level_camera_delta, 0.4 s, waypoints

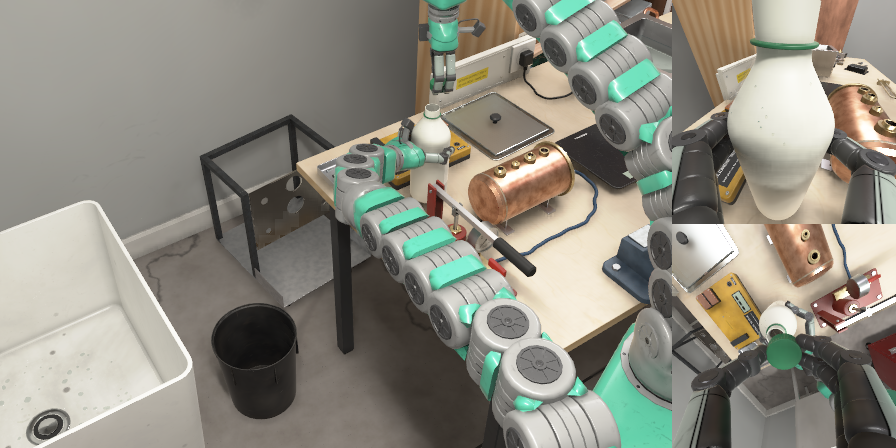R 182 847 1347, 0 100 0, 9 0 -100, 27, tips 0 -24 145, 12 20 146, -12 21 146. L 180 1015 1363, 65 28 70, 73 0 -68, 72, tips 0 42 145, 12 -46 146, -12 -48 147. Camera 1176, -3 68 74, 100 4 0

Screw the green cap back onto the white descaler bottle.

R494549511500500500486t500533485i500474489m500476490 L501519501500500500485t500458487i500536493m500536494
